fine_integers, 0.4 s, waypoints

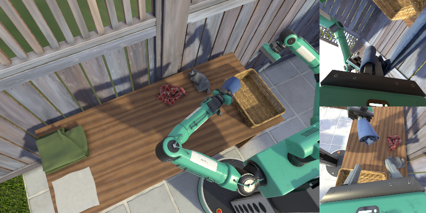R 580 -167 1263, -1 64 -77, 96 23 18, 70. L 530 -1 1192, 28 -94 -18, 86 33 -39, 4. Base. Camera 119 675 2326, 39 -19 -90, -43 -90 1
58016,-16749,126329,-15538,-21042,-7536,6956,52978,-73,119209,8068,17400,-11984,411,0,0,0

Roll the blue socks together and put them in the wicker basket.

58023,-16736,126350,-15536,-21039,-7540,6957,53012,-137,119140,10378,15977,-9813,44,1,0,-1
